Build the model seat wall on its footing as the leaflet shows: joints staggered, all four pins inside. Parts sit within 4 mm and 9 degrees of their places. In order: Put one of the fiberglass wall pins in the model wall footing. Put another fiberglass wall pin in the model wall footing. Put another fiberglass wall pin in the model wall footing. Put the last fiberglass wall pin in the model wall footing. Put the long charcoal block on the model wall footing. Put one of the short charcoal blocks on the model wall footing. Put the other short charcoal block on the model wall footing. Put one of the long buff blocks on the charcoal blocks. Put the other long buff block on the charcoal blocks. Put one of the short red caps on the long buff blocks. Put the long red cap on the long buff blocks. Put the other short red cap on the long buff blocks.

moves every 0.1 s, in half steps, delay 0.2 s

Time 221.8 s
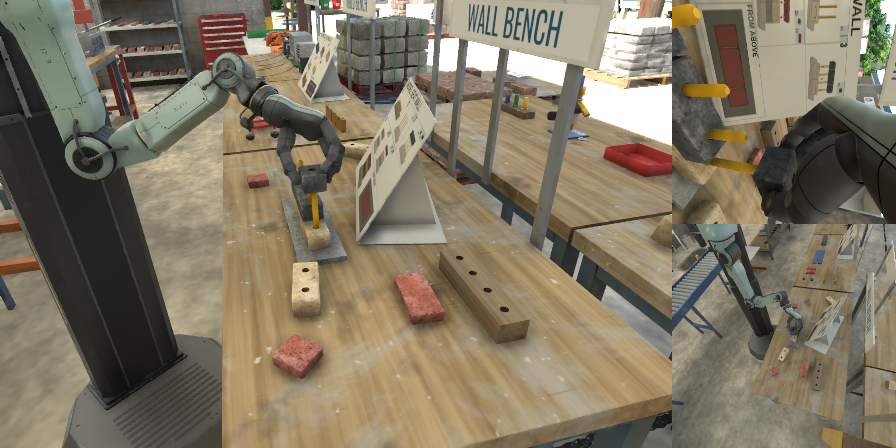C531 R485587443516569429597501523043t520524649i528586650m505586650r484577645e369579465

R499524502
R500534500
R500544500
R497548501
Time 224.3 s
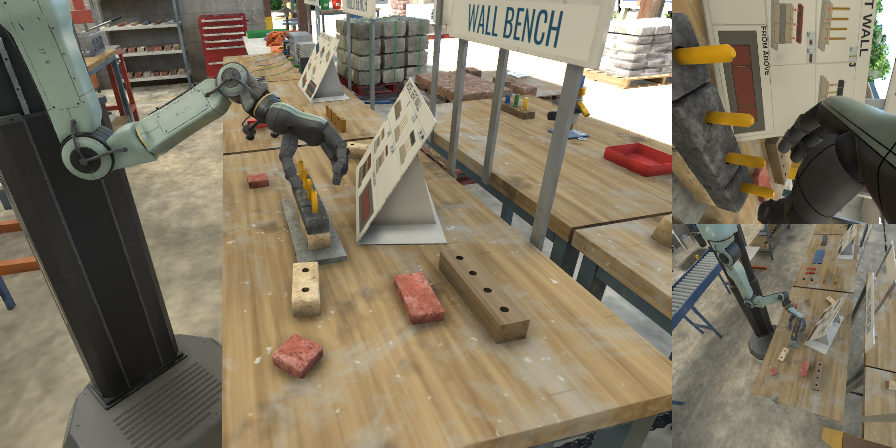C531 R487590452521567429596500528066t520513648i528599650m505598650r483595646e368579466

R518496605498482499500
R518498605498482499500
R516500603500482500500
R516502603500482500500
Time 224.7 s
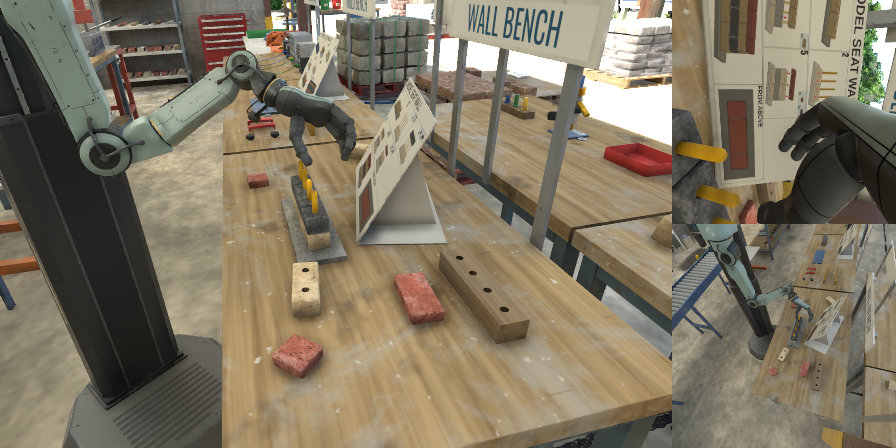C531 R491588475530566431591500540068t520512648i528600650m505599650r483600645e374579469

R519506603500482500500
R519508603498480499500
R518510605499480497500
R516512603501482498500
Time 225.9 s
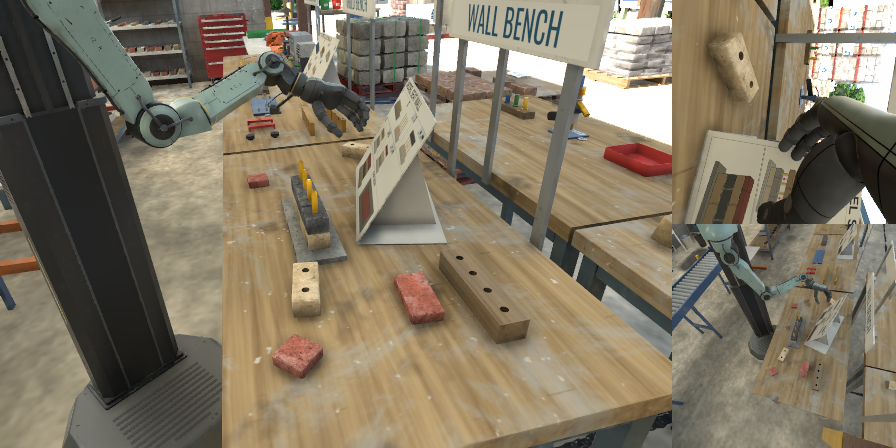C531 R505595544557562446568501573068t520512648i528600650m505599650r483600645e393571492

R519532596501482498500
R518534587501484498500
R514538575501484498500
R509540547
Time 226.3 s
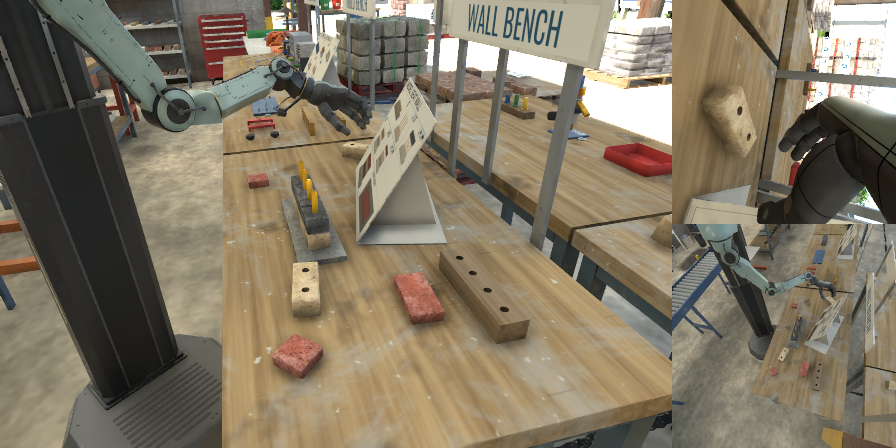C531 R509601566565561454558501582068t520512648i528600650m505599650r483600645e399565503

R504536519503494499500
R502522504
R501508498
hold
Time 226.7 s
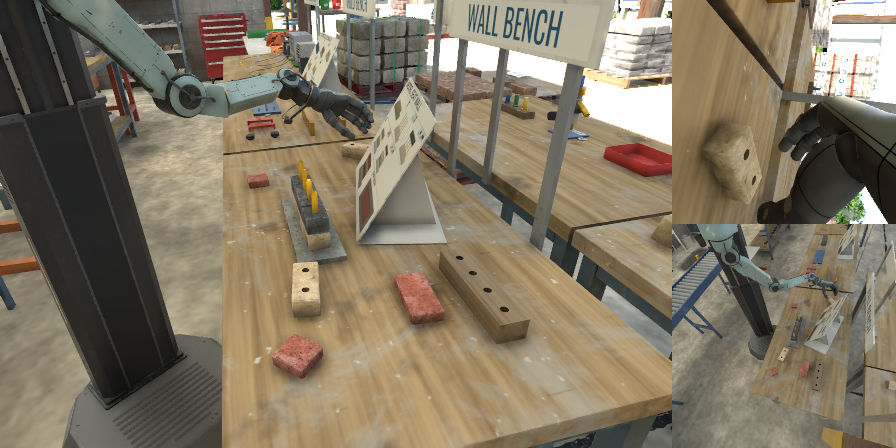C531 R511609578569560459552500586068t520512648i528600650m505599650r483600645e403560510

hold
R502516497499500502500
R505532496t500504501i500499500m500498500r500498500
R505544496t500503501i499500500m501500500r500496500
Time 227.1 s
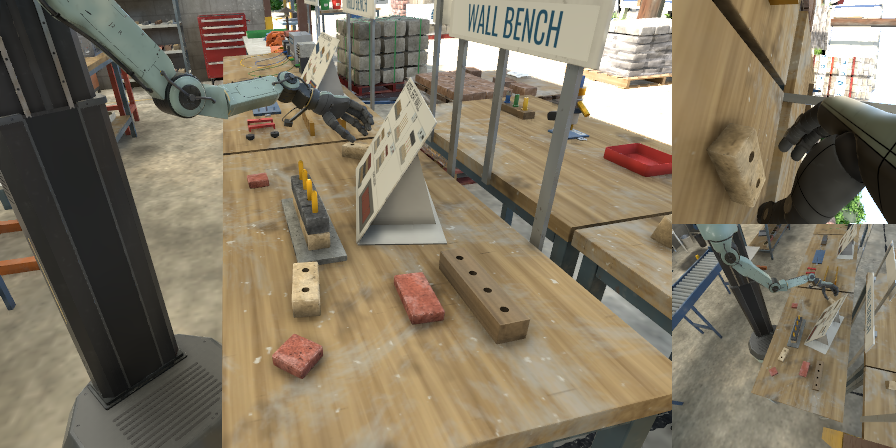C531 R511610578569560459551500586068t520512648i528600650m505599650r483600645e403560509

R501548498t500506500i500498500m501499500r500495500
R498542499t500501500i500499500m500499500r500499500
R500532500t500503500i500496500m500495500r500497500
R500518500t500504500i500495500r500495500
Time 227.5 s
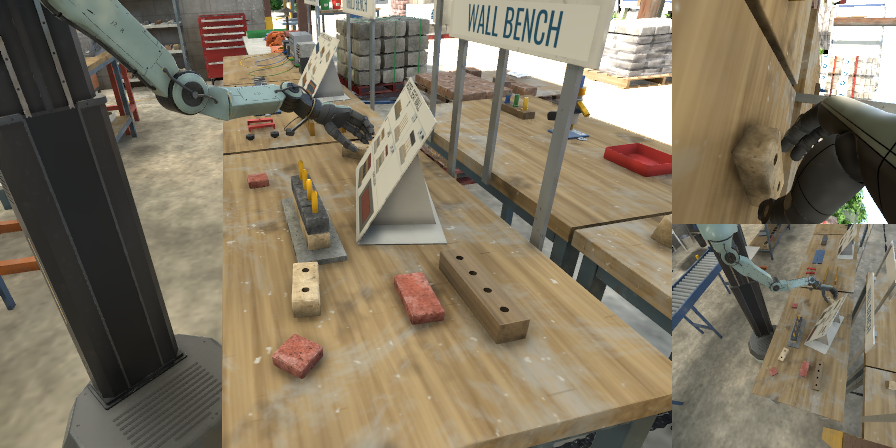C531 R512619577568560459551501586064t520516649i527599650m505599650r483596645e405559511

Ri500495500m500495500
Rt500504500i500495500m500495500r500495500
Rt500504500i500494500m500495500r500495500
Ri500494500m500495500r500495500
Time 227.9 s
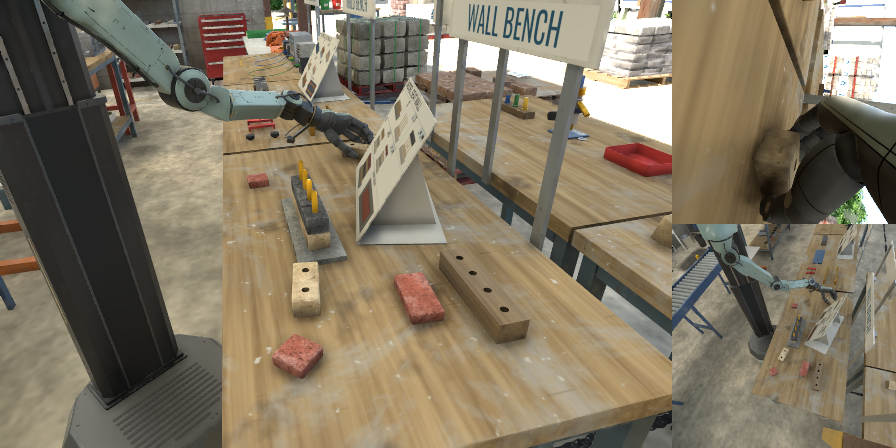C531 R512623578568560459551500586054t520520649i527594650m505594650r483592645e406557512

Rt499504500i500494500m500495500r500495500
Rt499500500i500498500m500499500r500496500
Rt500507499i500495499m500499500
Rt501515497i500491498m500497499
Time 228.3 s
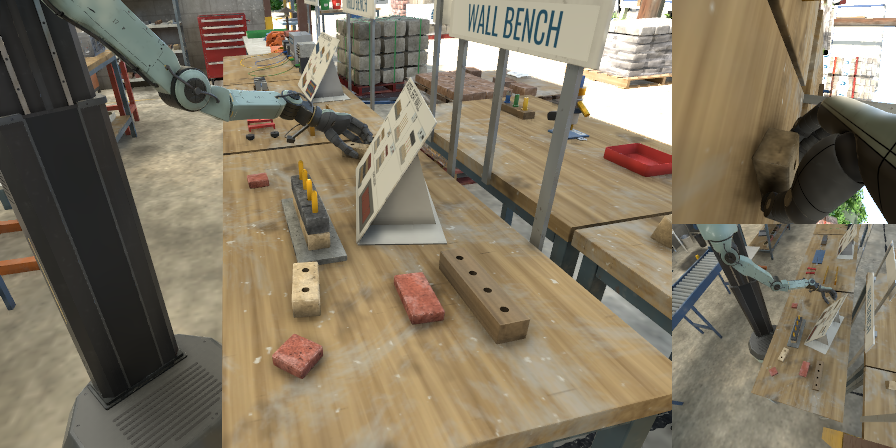C531 R512623578568560459551500586045t520523649i527588651m505588650r483585645e406557512

Rt501520495i500489497m500495498
R498496499t501518496
R500480500t501519496i499487497m500493498r500498500
R500458500500502500500
R496434492
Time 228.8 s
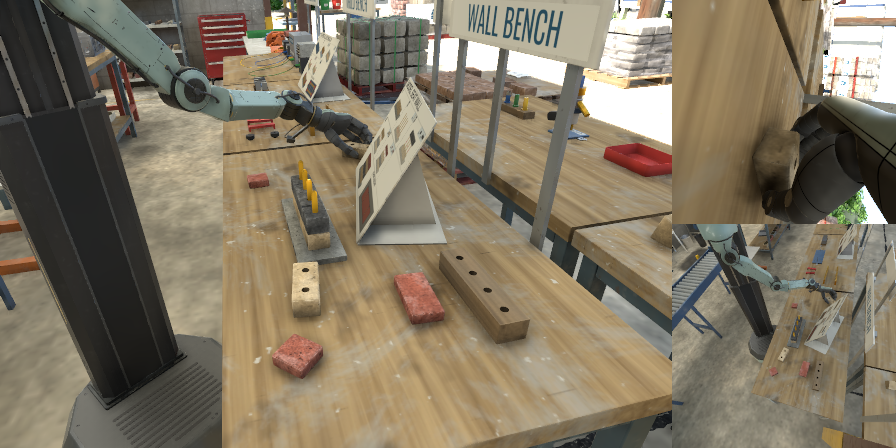C531 R512623577568561459551500586043t520526648i528588650m505588650r484583645e406558512

R487420484500504500500
R478422468500506500500
R471432454500510500500
R461450437498514499500
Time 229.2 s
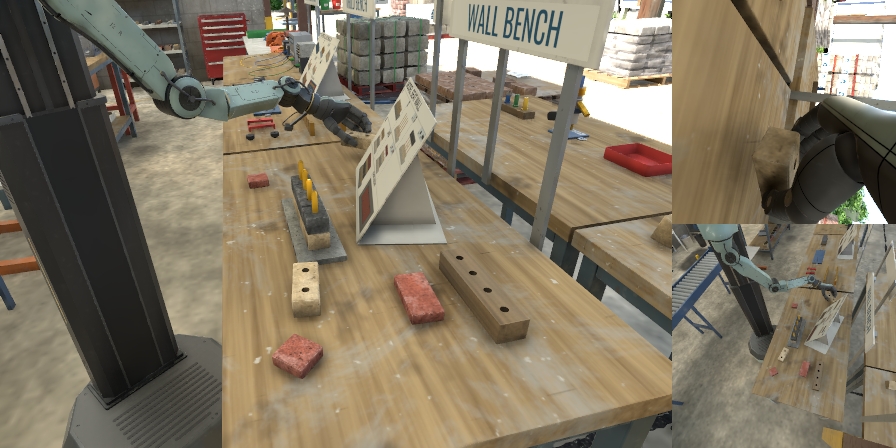C531 R511611576567561458552500585043t521526648i527587650m505588650r484581645e402561508

R453462424498516499500
R448474416498518499500
R447478415498520499500
R450480414498520499500
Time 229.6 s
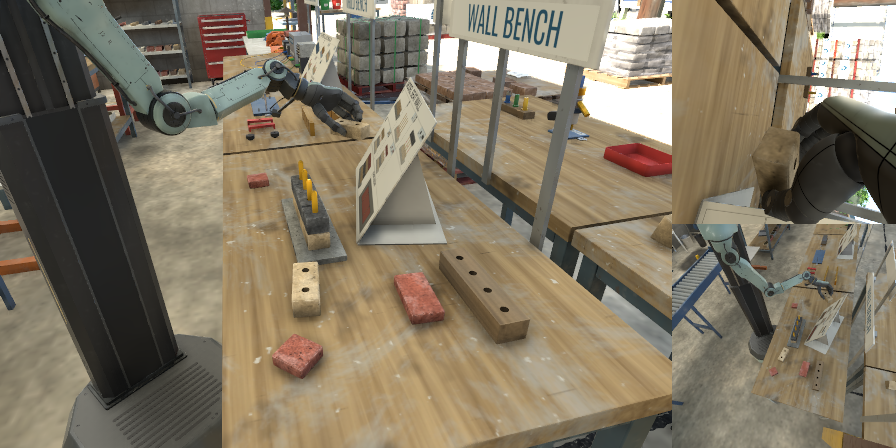C531 R502600562563561453559500580043t521526648i527587650m505587650r484581645e394569499

R452480414498520499500
R453480412498522499500
R455480411497522501500
R457478410497524501500
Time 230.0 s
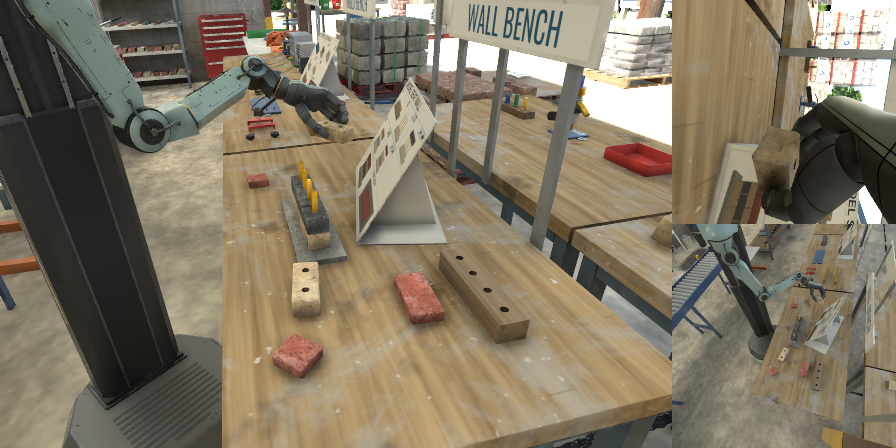C531 R491596543557561445570500572043t521526648i527587650m505587650r484581645e384575488

R461478408498526499500
R468476405498526499500
R474476404497526501500
R481474404497528501500
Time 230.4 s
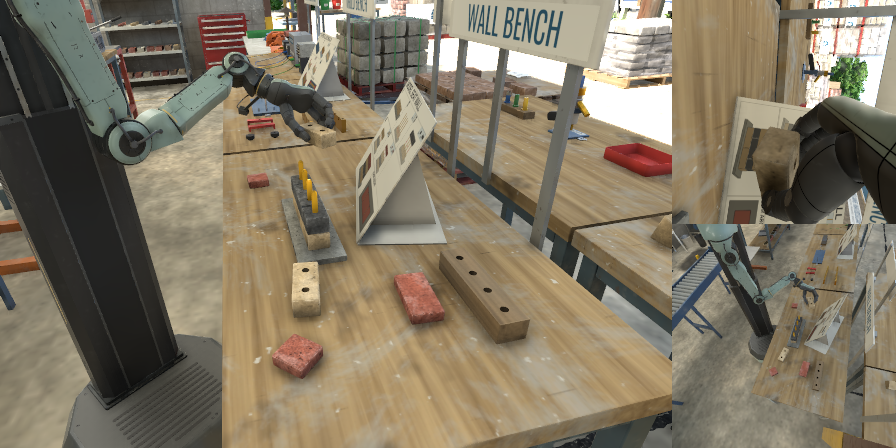C531 R481591523547561436581500559043t521526648i527587650m505587650r484581645e376578478

R489474403498528499500t499519496i500487498
R497474401498528499500
R505474401497528501500
R509480412497524501500
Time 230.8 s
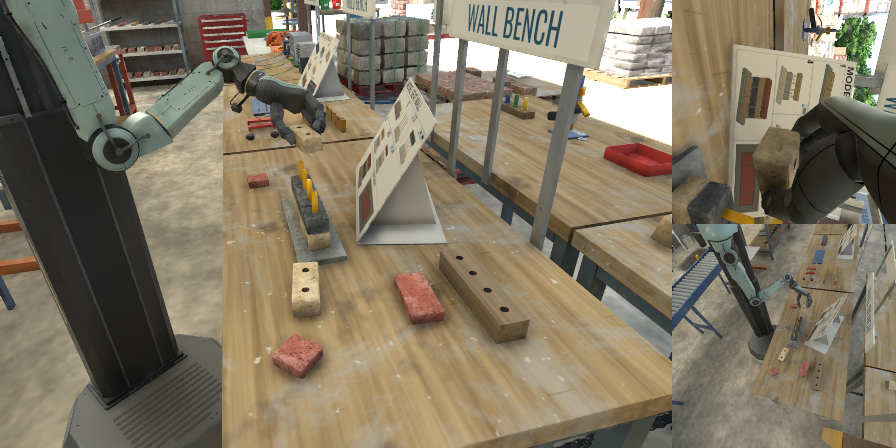C531 R476586502534561429590500543043t521526648i527587650m505587650r484581645e372579472

R511490427498520499500
R507506451497514498500
R503522475497508498500
R501520491
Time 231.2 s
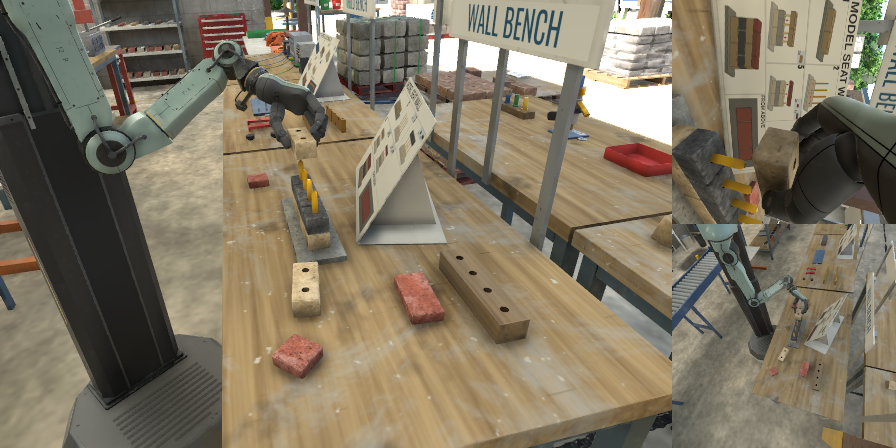C531 R476583483520561424596501527043t520526649i527587650m505587650r484581645e372579471

R501508498
R500500500500500500500
hold
hold
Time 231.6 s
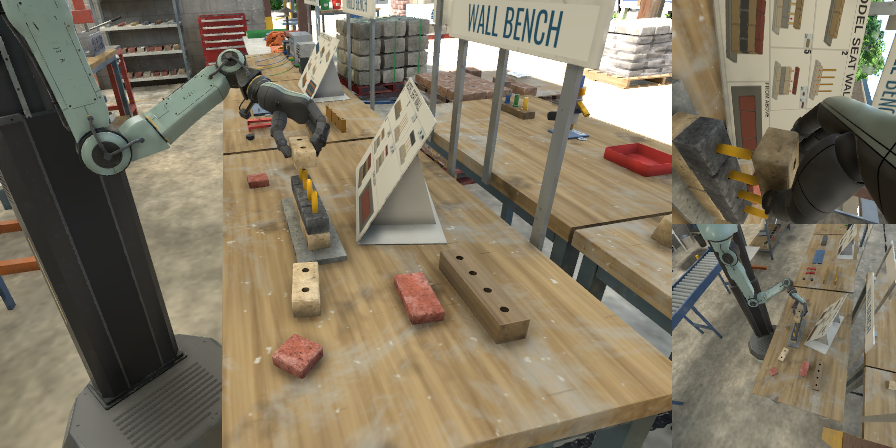C531 R477586479518560422597501523043t520526649i527587650m505587650r484581645e371579469

R497502501
R497510501503500499500
R498520499
R498526499502498501500
R497534501
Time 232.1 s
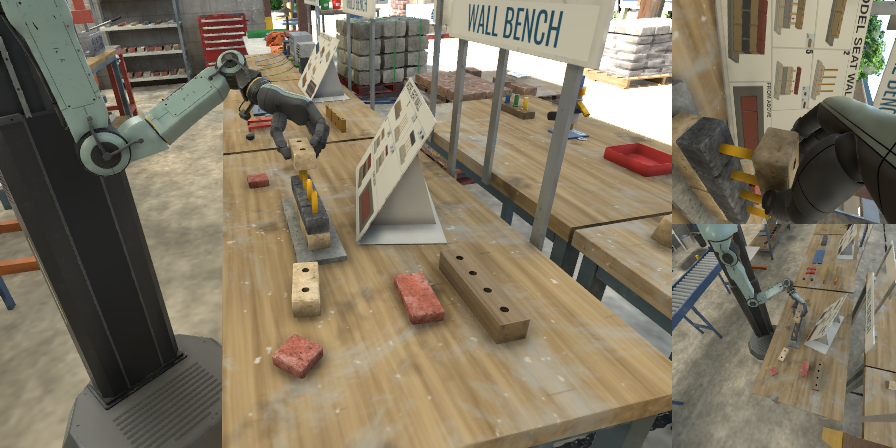C531 R477588479518561423597500523043t520526649i527587650m505587650r484581645e370579469

R497544501
R499542502
R499534502
R499520502
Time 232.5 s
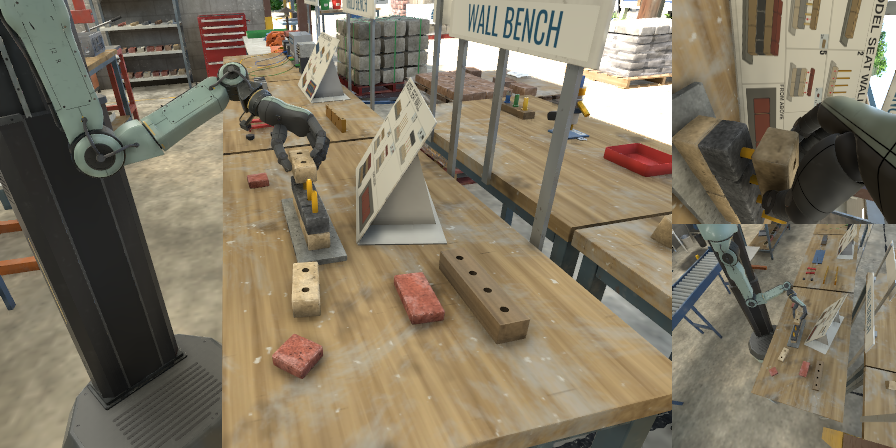C531 R476596479518562423597501524043t520526649i527587650m505587650r484581645e368579467

hold
R499498502500498500500
hold
R500500500t499517497i500488498
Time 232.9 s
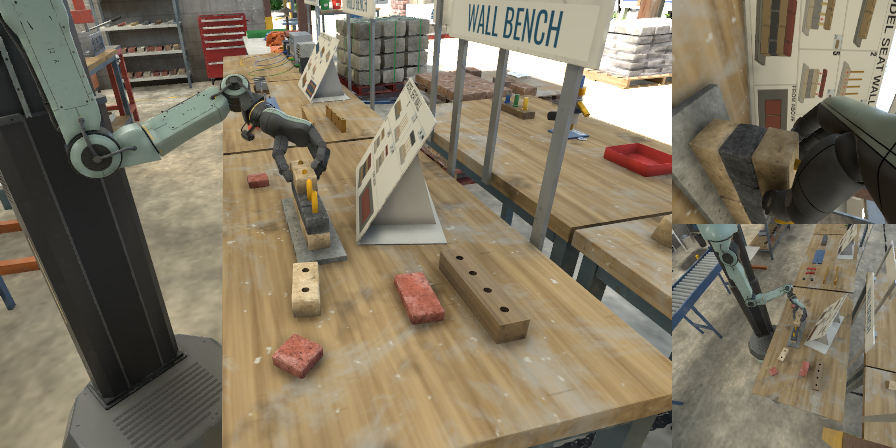C531 R476601479518561423597501524043t520526648i527587650m505587650r484581645e367579467

Rt500508499i500495499m500497499
R500502500t501500500i500501500m500501500
Rt501500500r500501500
Rt500501500
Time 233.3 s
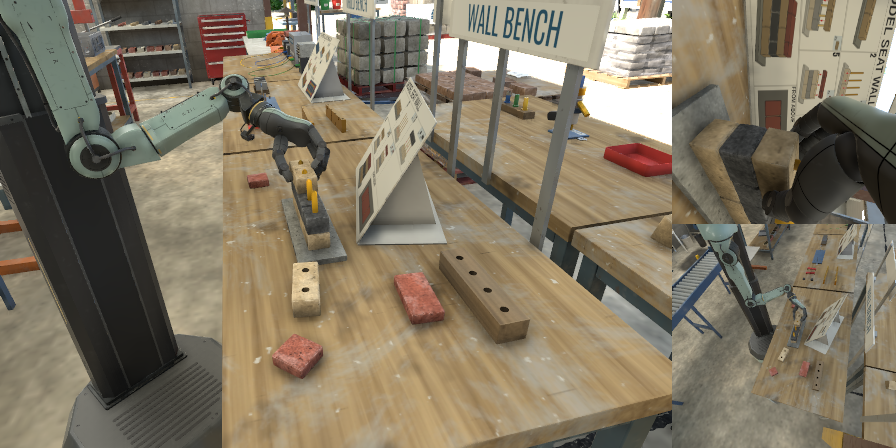C531 R476601479519561423597501525043t520525649i527587650m505587650r484581645e366579466

R500486500t500501500
R500466500t500500499i500501500m500501500r500502500
R502448494t500496500i500505500m500505500r500506500
R506440485500502500500t500491500i500508500m500508500r500512500
R513456463500504500500t500489500i500509500m500510500r500515500
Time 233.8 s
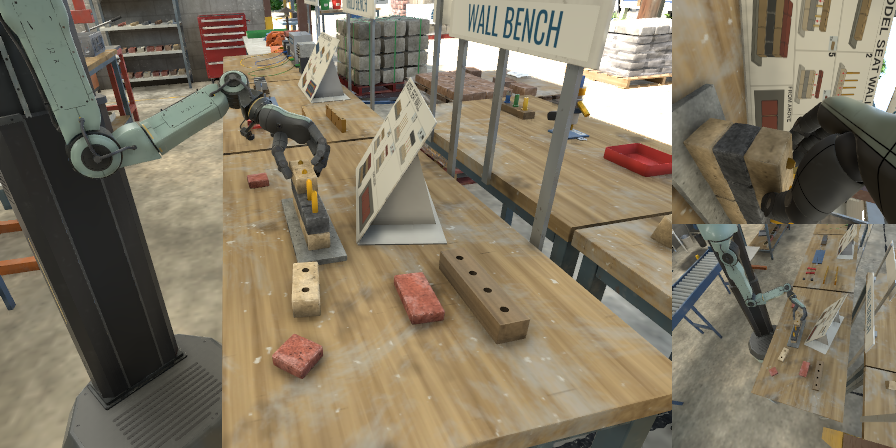C531 R476598479519561423597501525047t520523649i527589650m505589650r483582645e367579467

R525484439500506500500t500493500r500512500
R531508419500506500500m500503500
R532520408502506501500
R526524402503506499500
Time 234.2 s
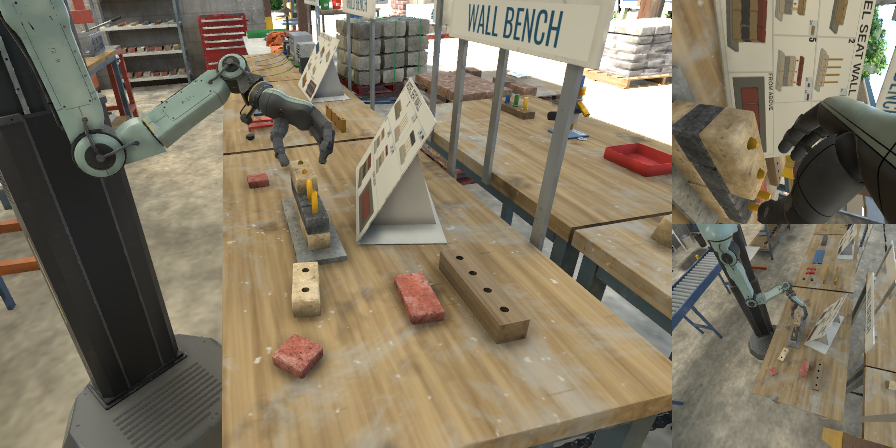C531 R479589471517562423597501522067t520513649i527599650m505599650r483598645e369579468

R522524401501506498500
R516526399501506498500
R511526399501506498500
R504526399500506500500
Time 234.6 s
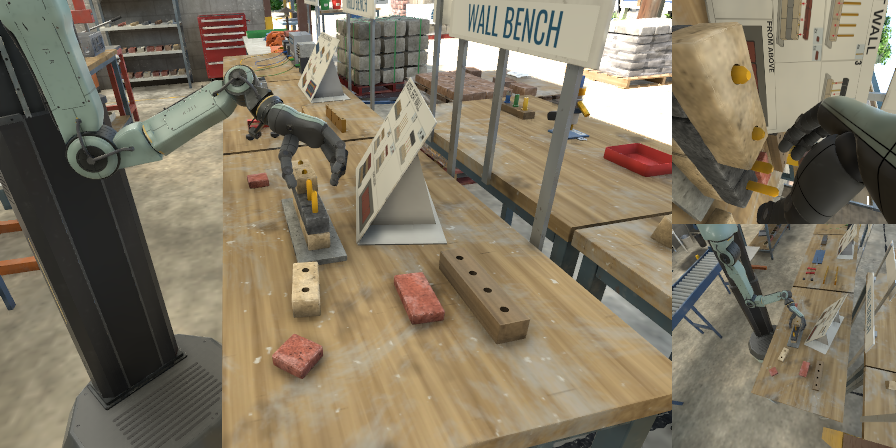C531 R485594450513563424598501518068t520512649i527599650m505600650r483600645e369579466

R498524397500506500500
R492524398500506500500
R487526399501506498500
R486528408501506498500
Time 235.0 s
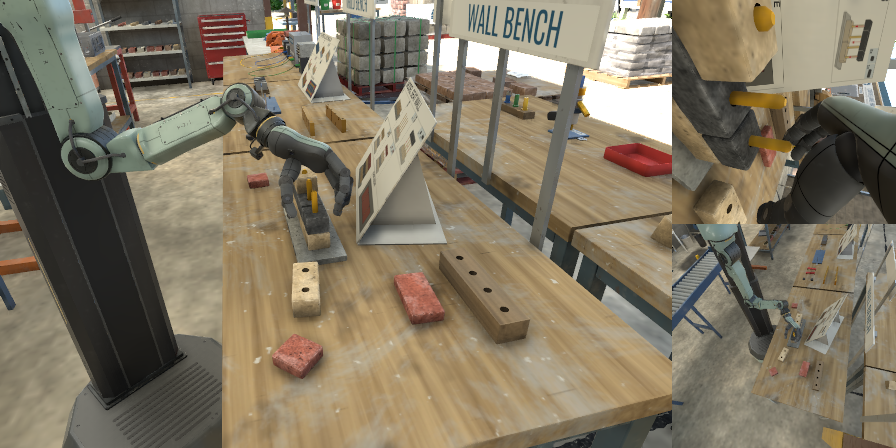C531 R486599428509564424599501513068t520512649i527599650m505600650r483600645e368579465

R485532419500506500500
R490534444
R494536474
R496528492
